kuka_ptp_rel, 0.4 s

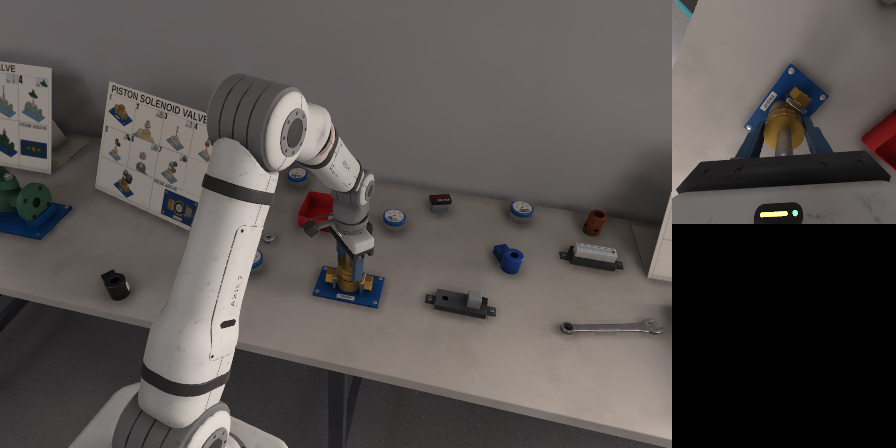R joints 3 32 109 0 39 34, 566 -30 72, 0 0 -100, 61 80 0, 53. Torso joints 537. Base. Camera -113 -298 849, 68 30 -67, 41 -91 1

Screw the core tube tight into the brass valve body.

PTP_REL {A1 0.04, A2 0.11, A3 -0.17, A4 0.06, A5 0.13, A6 47.08}
GRIP(48.3)
